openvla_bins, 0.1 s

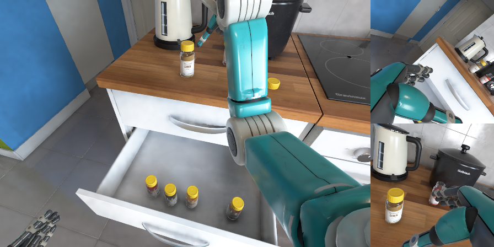R 52 -198 401, -44 23 87, 54 -70 46, 63, tips 10 -8 81, 14 70 82, 3 70 83, -8 70 80, -19 69 68. L -203 168 270, 76 -54 36, 60 40 -69, 63, tips 10 8 81, 14 -69 82, 3 -70 83, -8 -70 80, -19 -69 68. Head -30 45. Camera 687, 0 -70 -71

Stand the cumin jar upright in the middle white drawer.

126 125 132 128 128 128 255 128 128 128 128 128 128 128 128 128 128 128 128 128 128 128 128 128 128 128 128 128 255 128 128 128 128 128 128 128 128 128 128 128 128 128 128 128 128 128
